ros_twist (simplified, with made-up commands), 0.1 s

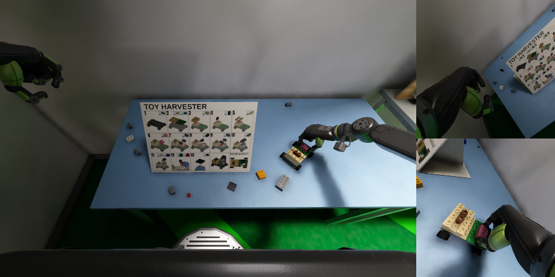R 496 -423 812, -1 1 -100, 78 63 0, 16, tips 15 24 125, 15 64 126, 7 45 63, -10 42 56, -22 42 51. L 402 359 1168, -1 -1 -100, -99 17 0, 12, tips 17 -28 106, 17 -66 107, 6 -44 74, -10 -40 66, -21 -39 59. Base. Head 0 54. Camera 95 0 1417, 59 0 -81, 0 -100 0

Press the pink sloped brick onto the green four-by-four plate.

right_twist: {linear: {x: 0.002, y: -0.001, z: 0.029}, angular: {x: 0.00, y: 0.00, z: 0.00}}
right_gripper: {position: 0.001}
right_thumb: {thumb_x: 0.000, thumb_y: 0.000, thumb_z: 0.000}
right_index: {index_x: 0.000, index_y: 0.000, index_z: 0.000}
right_middle: {middle_x: 0.000, middle_y: 0.000, middle_z: 0.000}
right_ring: {ring_x: 0.000, ring_y: 0.000, ring_z: 0.000}
right_little: {little_x: 0.000, little_y: 0.000, little_z: 0.000}
left_twist: {linear: {x: -0.002, y: 0.004, z: -0.001}, angular: {x: 0.00, y: 0.00, z: 0.00}}
left_gripper: {position: 0.012}
left_thumb: {thumb_x: 0.000, thumb_y: 0.000, thumb_z: 0.000}
left_index: {index_x: 0.000, index_y: 0.000, index_z: 0.000}
left_middle: {middle_x: 0.000, middle_y: 0.000, middle_z: 0.000}
left_ring: {ring_x: 0.000, ring_y: 0.000, ring_z: 0.000}
left_little: {little_x: 0.000, little_y: 0.000, little_z: 0.000}
cmd_vel: {linear: {x: 0.000, y: 0.000}, angular: {z: 0.00}}
head: {pan: 0.00, tilt: 0.00}
